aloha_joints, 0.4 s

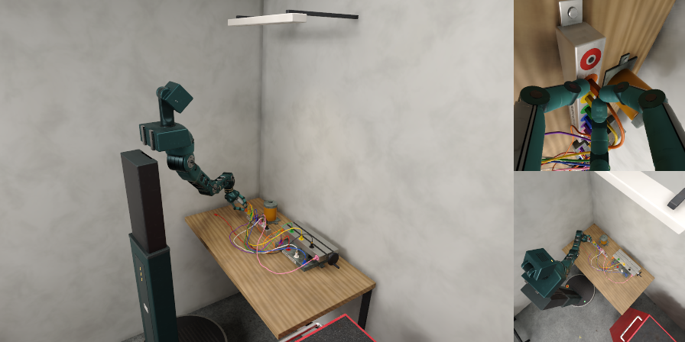R joints -30 39 50 -4 -86 69, 599 184 919, 56 -43 -71, 56 -44 71, 10, tips 0 -22 153, 8 5 148, -8 5 146. Torso joints 784. Base. Camera -559 -1320 1940, 59 71 -37, 77 -64 2
[-0.532, 0.676, 0.864, -0.077, -1.509, 1.200, 0.07, 0.000, -0.022, 0.153, 0.008, 0.005, 0.148, -0.008, 0.005, 0.146, 0.784, 0.000, 0.000, 0.000]

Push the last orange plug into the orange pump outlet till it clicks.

[-0.526, 0.683, 0.846, -0.063, -1.509, 1.190, 0.05, 0.000, -0.020, 0.153, 0.019, 0.011, 0.153, -0.019, 0.011, 0.153, 0.783, 0.000, 0.000, 0.000]
